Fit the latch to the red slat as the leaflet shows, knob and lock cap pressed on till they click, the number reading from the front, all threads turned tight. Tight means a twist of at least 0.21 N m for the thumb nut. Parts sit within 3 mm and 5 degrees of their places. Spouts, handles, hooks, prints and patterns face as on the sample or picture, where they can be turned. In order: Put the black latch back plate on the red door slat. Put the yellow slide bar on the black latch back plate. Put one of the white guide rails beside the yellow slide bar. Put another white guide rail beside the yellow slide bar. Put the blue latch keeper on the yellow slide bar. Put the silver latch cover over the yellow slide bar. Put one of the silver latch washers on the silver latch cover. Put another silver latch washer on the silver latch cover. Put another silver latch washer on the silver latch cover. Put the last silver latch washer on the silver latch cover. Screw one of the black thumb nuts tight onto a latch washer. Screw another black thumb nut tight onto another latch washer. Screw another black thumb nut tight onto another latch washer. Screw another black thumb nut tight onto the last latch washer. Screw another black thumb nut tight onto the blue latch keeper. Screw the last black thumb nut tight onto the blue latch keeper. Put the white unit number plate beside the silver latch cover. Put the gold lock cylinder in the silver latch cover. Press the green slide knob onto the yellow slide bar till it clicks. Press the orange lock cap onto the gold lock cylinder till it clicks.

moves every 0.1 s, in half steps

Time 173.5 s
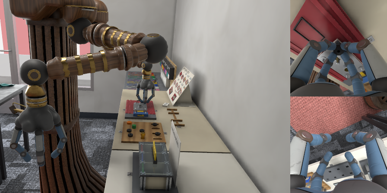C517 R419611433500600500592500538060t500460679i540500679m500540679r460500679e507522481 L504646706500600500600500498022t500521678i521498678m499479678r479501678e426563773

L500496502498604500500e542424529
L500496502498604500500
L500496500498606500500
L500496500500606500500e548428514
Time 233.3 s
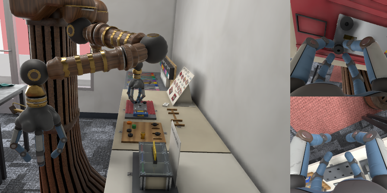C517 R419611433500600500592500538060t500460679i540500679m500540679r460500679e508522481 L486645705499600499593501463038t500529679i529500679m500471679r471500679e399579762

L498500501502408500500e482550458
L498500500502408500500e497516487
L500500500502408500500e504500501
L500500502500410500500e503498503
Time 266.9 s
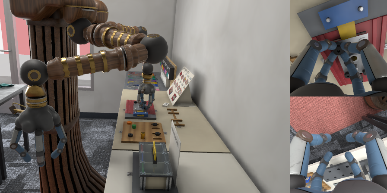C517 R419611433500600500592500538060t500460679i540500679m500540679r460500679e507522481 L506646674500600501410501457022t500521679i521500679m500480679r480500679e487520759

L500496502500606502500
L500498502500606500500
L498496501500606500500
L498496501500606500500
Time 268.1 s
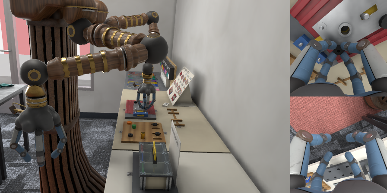C517 R419611433500600500592500538060t500460679i540500679m500540679r460500679e507522481 L506646674500600499478501598022t500521679i522501679m500480679r480500678e507491734

Li479501488m500521488r519499489
hold
hold
L497494503
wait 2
L497492503500498500500t500491495i486500492m500514492r513500493e497500505
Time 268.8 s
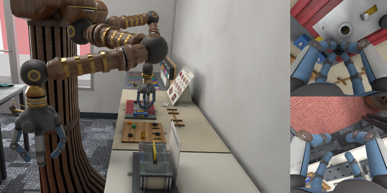C517 R419611433500600500592500538060t500460679i540500679m500540679r460500679e507522481 L506646674500600500477500597022t500521679i521501679m500479679r480500678e507491734

L497492503500496500500t500498499i497500498m500504498r503500498e493506513
L498492501500494500500t500501500i501500500m500499500r499500500e489512520
L498492501500490498500t500501500i501500500m500499500r499500500e486516523
L498496501500478498500t500502500i501500500m500499500r498500500e488516522
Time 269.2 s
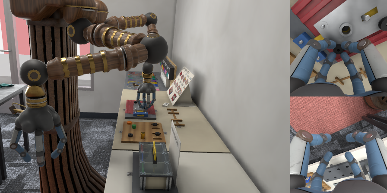C517 R419611433500600500592500538060t500460679i540500679m500540679r460500679e507522481 L506645674501600500471500596026t500523679i524501680m500477680r478500679e505493739

L497500503500462500500t500502499i502500499m500498499r498500499
L500500502500434500500t500506500i505500500m500494499r493500500
L498500501500408500500t500505500i505500500m499493499r494500500
L498500501500396500500m499495500
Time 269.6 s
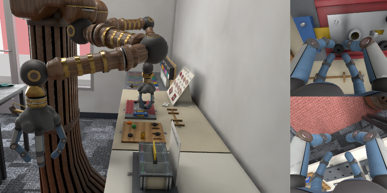C517 R419611433500600500592500538060t500460679i540500679m500540679r460500679e507522481 L506645674500600500424500565037t500528679i528501679m500471679r472499679e500501747

L498500501500394500500m500498500e455570555
L498500501500394498500
L498500501500394498500i500499499m500501500
L498500501500394498500
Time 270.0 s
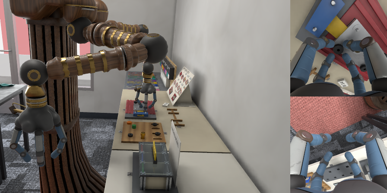C517 R419611433500600500592500538060t500460679i540500679m500540679r460500679e507521481 L506645674500600501401500489038t500529679i529500679m500471679r471499679e490516758

L498500500499394498500
L498500500499394498500e451572529
L498500501500394500500
L497500503500396500500e450576518
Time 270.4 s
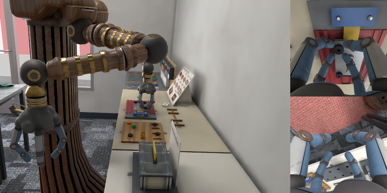C517 R419611433500600500592500538060t500460679i540500679m500540679r460500679e507522481 L506645674499600500440500420038t500529679i529500678m500471679r471499679e479531764

L498500501500396498500
L498500501500394498500
L498498501500394500500e450578502
L498500501500394500500
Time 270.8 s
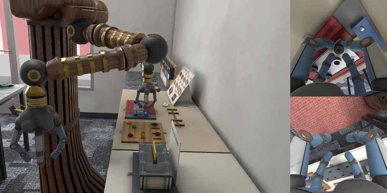C517 R419611433500600500592500538060t500460679i540500679m500540679r460500679e507522481 L506645674499600500517500401038t500529679i529500678m500471679r471499679e467548767

L498500500500396500500e449580491
L500500500502406499500
L498500501502414499500e470552488
L498500501500414500500
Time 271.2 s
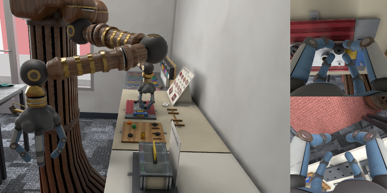C517 R419611433500600500592500538060t500460679i540500679m500540679r460500679e507522481 L506645674499600500572500431038t500529679i529500678m500471679r471499679e457563765

L498500501500404500500
L498500501502396500500
L498500501502396499500e452578463
L498500500500396498500
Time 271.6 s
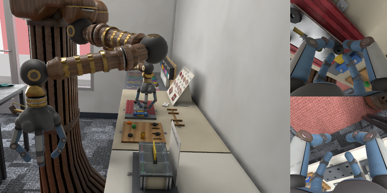C517 R419611433500600500592500538060t500460679i540500679m500540679r460500679e507522481 L506645674500600499599500510038t500529679i529500678m500471679r471499679e446578759

L498500500500394500500e449580448
L498500501502394500500
L498500501502394500500e453578432
L498500501502394500500
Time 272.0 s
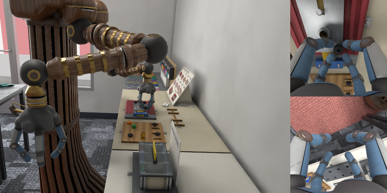C517 R419611433500600500592500538060t500460679i540500679m500540679r460500679e507522481 L506645674500600499560501580038t500529679i529500678m500471679r471499679e434595747

L498500500502394500500e457572417
L498500501502416500500
L498500501502458500500
hold
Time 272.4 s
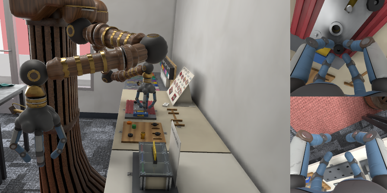C517 R419611433500600500592500538060t500460679i540500679m500540679r460500679e507522481 L506645674500600500515500599038t500529679i529500678m500471679r471499679e427607734

hold
hold
hold
hold
L498502501
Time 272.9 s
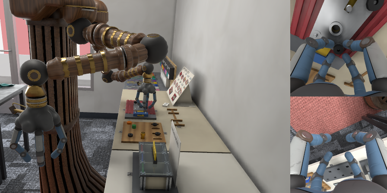C517 R419611433500600500592500538060t500460679i540500679m500540679r460500679e507522481 L506645674500600500516500599038t500529679i529500678m500471679r471499679e427606734

hold
hold
hold
L498502501500502498500t500495500i496500500m500505500r505501500
L498504501500504498500e508488518
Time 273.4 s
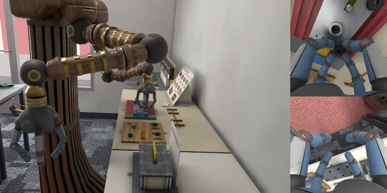C517 R419611433500600500592500538060t500460679i540500679m500540679r460500679e507522481 L506646674500600500517500599033t500526679i527500679m500473679r473500679e427606734

L500502502498506500500t500495500i496500500m500505500r505500500e516480527
L500500502498510501500t500495500i496500500m500505500r505500500e515482522
L498498501500520500500t500498500i496500500m500505500r505500500e509490513
L498498501500538500500t500501500i501500500m500500499r505500500
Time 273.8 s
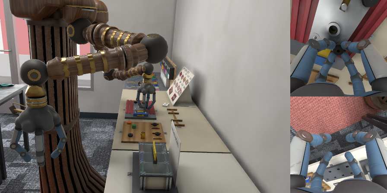C517 R419611433500600500592500538060t500460679i540500679m500540679r460500679e507522481 L506646674500600500529500596027t500523680i524499679m499477680r477501680e429603739

L498500501500566500500t500496498i495501498m501506497r505500497e528460544
L499500504498592500500t500489495i488501494m501513493r512499493
L497500503498604500500t500485492i481500489m500520489r519499488e551426567
L497498503498606500500i481501490m500521489r519499489
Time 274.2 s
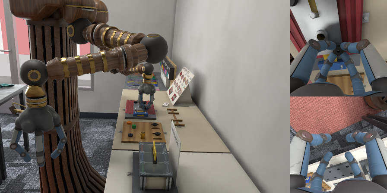C517 R419611433500600500592500538060t500460679i540500679m500540679r460500679e507522481 L506646674500600500584500555022t500520678i522499677m499479678r480501678e438590751

L498498501498606500500m501520489e556422554
L498498501500606500500i483502491r519499489
L497496503500606500500e556418539
L497496503498606500500
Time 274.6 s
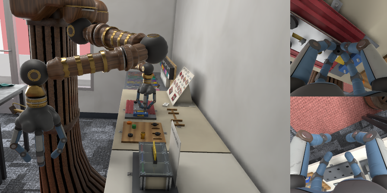C517 R419611433500600500592500538060t500460679i540500679m500540679r460500679e507522481 L506646674500600500597500477022t500520678i521499678m499479678r480501678e451573761

L499498504498606500500e553420526
L499498504498606500500
L499496504498606501500e554420514
L499496504500606502500
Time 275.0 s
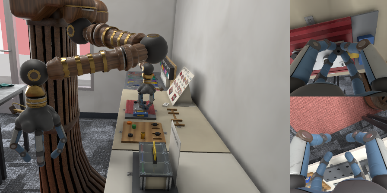C517 R419611433500600500592500538060t500460679i540500679m500540679r460500679e507522481 L506646674499600500551501414022t500521678i521499678m499479678r480501678e463555766

L499496504500606500500
L500496502498606500500m502520489r519497489e552424497
L500496502498606500500
L500496502498606500500
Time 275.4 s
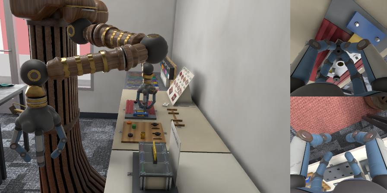C517 R419611433500600500592500538060t500460679i540500679m500540679r460500679e507522481 L506646674500600501473500404022t500521678i521499678m499479678r480501678e475538765

L500496502500606500500
L500496502500606500500e549430477
L500496502500606500500
L500496502498606500500
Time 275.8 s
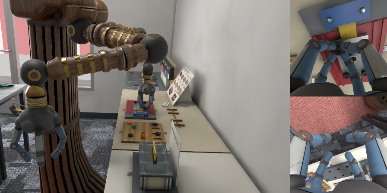C517 R419611433500600500592500538060t500460679i540500679m500540679r460500679e507522481 L506646674500600501412501453022t500521678i521499678m499479678r480501678e486523760

L500496502500606502500
L500496502500606502500
L500496502500604500500
L500496502500604500500r518497490e540440455
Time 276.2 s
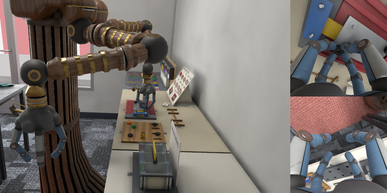C517 R419611433500600500592500538060t500460679i540500679m500540679r460500679e507522481 L506646674500600500405500531022t500521678i522500678m499479678r480501678e496507751

L500496502500606500500
L500496502500606500500
L498496501500606500500
L498496501500598500500
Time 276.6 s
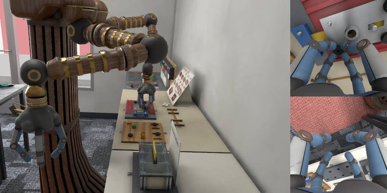C517 R419611433500600500592500538060t500460679i540500679m500540679r460500679e507522481 L506646674501600500457500590022t500521678i522500678m499479678r480500678e505495739

L498496501500560500500e521470458
L498496501500520500500
Lt499489494i486501492m501517490r514498492
Lt499491495i489501494m501514492r511498494
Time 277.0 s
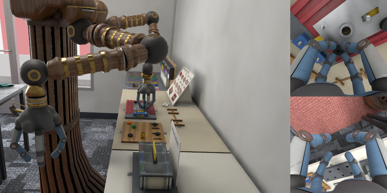C517 R419611433500600500592500538060t500460679i540500679m500540679r460500679e507522481 L506646674501600500473501596022t500521678i522500678m499479678r480500678e507491735

Lt499491496
Lt499491496
L498494501t499491495
hold
Li487501493m500516491r513498493
Lt499489494i485501492m500518490r514498492
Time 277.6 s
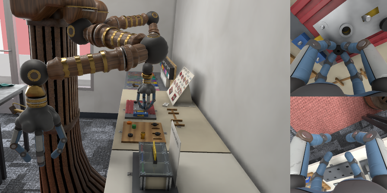C517 R419611433500600500592500538060t500460679i540500679m500540679r460500679e507522481 L506646674501600500473500596022t500521678i522500678m499479678r480500678e507491734

Lt499487493i483501491m500520489r516498491
Lt499487493i482501490m500521488r517498490
Lt500493497i491500496m500511495r509499496e500498500
L498492501500498500500t500501500i501500500m501500500r500500501e496502507
L498492501500494500500i501500500m500499500r499500500e489510518
L498494501500492500500t500501499i501500499m500499499r499500499e485516525
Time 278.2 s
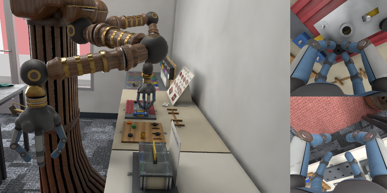C517 R419611433500600500592500538060t500460679i540500679m500540679r460500679e507522481 L506646674500600500471500596025t500523679i524500678m500477679r478501679e506492737

L497496503500486500500t500501499i502500499m500498499r498500499e486518523
L497500503500472500500t500502500i503500500m500497500r497500500
L498500501500448500500t500505500i505500500m500495500r494500500
L500500502500420500500i503500501
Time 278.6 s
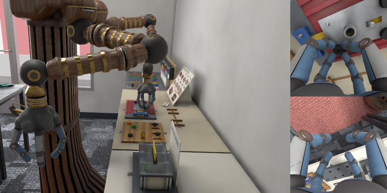C517 R419611433500600500592500538060t500460679i540500679m500540679r460500679e507522481 L506645674500600500449500586031t500525678i526500678m500474678r475500679e502497743

L498500501500402500500t500503500
L498500501500396498500i501500501m500498501
L498500501500396498500t500501501e456568551
L498500501500396498500
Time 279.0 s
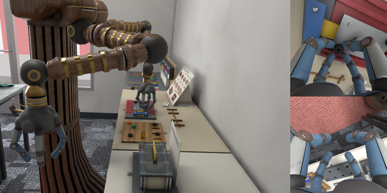C517 R419611433500600500592500538060t500460679i540500679m500540679r460500679e507522481 L506645674500600501403500526037t500528678i529500679m500471679r472500678e493510754

L498500501500396500500
L498500501498396500500
L498500501500396498500e450574533
L498500501500396498500
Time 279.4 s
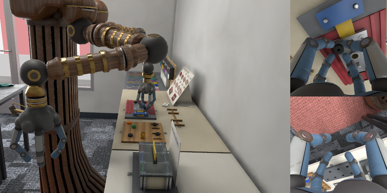C517 R419611433500600500592500538060t500460679i540500679m500540679r460500679e507522481 L506645674499600500414500449038t500529679i529500679m500471679r472500678e483526762

L498500501500396498500
L498500501500396498500e451574514
L498500501500396500500
L498500501500396500500
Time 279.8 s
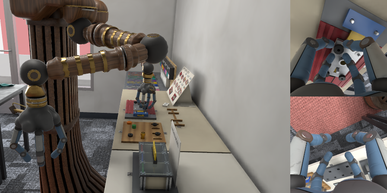C517 R419611433500600500592500538060t500460679i540500679m500540679r460500679e507522481 L506645674499600500477500403038t500529679i529500679m500471679r472500678e472542766

L500500502500396498500e451578500
L498500500500396498500
L498500500500400500500e451576490
L498500501502408500500
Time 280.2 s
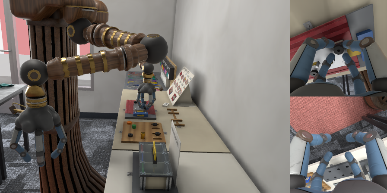C517 R419611433500600500592500538060t500460679i540500679m500540679r460500679e507522481 L506645674499600499553500415038t500529679i529500679m500471679r472500678e460558766

L498500501502414500500e469554486
L498500501500408498500
L498500500500400498500
L498500500502398500500
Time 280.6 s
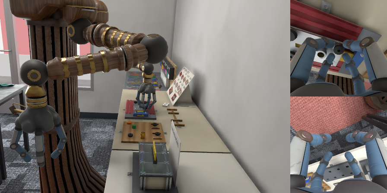C517 R419611433500600500592500538060t500460679i540500679m500540679r460500679e507522481 L506645674500600499596500472038t500529679i529500679m500471679r472500678e450572762

L498500501502396500500
L498500501500396500500e448578454
L498498501500396498500
L498500501502396500500e452578438
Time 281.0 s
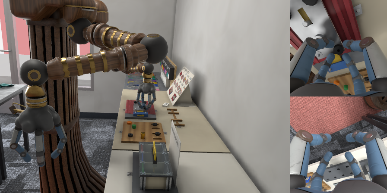C517 R419611433500600500592500538060t500460679i540500679m500540679r460500679e507522481 L506645674500600499587501549038t500529679i529500679m500471679r472500678e438589753

L498500501502396500500
L498500500502396500500e458574423
L498500500502404500500
L500500502502440500500
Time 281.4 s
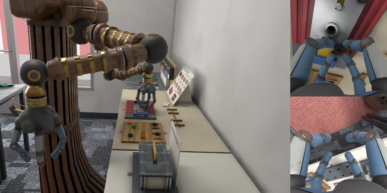C517 R419611433500600500592500538060t500460679i540500679m500540679r460500679e507522481 L506645674500600499527501596038t500529679i529500679m500471679r472500678e428604737

L500500502
hold
hold
hold
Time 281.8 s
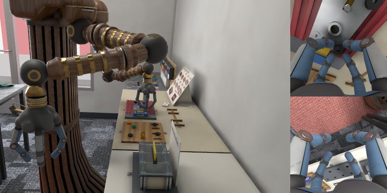C517 R419611433500600500592500538060t500460679i540500679m500540679r460500679e508522481 L506645674500600500519500598038t500529679i529500679m500471679r472500678e428606735

hold
L498500501
L498502501
L498502501
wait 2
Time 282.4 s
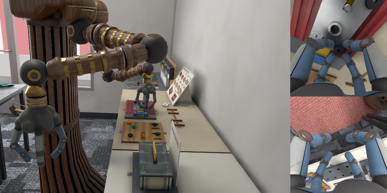C517 R419611433500600500592500538060t500460679i540500679m500540679r460500679e507522481 L506646674500600500519500598038t500529679i529500679m500471679r472500678e428606735

L498502501500502500500t500494500i495500500m500506500r504500500
L498502501500504500500e508488517
L498502501500506500500t500494500i495500500m500506500r504500501e514480526
L500500502498510500500t500494500i495500500m500506500r504500501e513482522
